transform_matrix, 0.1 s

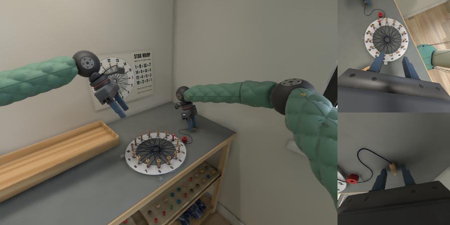R 944 -232 20, -21 -28 -94, 80 -61 0, 40. L 738 114 253, -3 -49 -87, -100 5 0, 51. Base. Head -6 28. Camera 157 -7 550, 88 -9 -47, -10 -100 0
right matrix: 0.568 0.795 -0.212 0.944 0.745 -0.606 -0.277 -0.232 -0.349 0.000 -0.937 0.020; gripper: 0.040
left matrix: -0.042 -0.999 -0.026 0.738 -0.870 0.050 -0.490 0.114 0.491 0.002 -0.871 0.253; gripper: 0.051
base: 0.000 0.000 0.000
head: -0.098 0.480

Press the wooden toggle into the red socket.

right matrix: 0.568 0.796 -0.209 0.944 0.746 -0.605 -0.278 -0.233 -0.348 0.001 -0.938 0.017
left matrix: -0.043 -0.999 -0.026 0.738 -0.870 0.050 -0.490 0.113 0.491 0.002 -0.871 0.253
head: -0.100 0.480
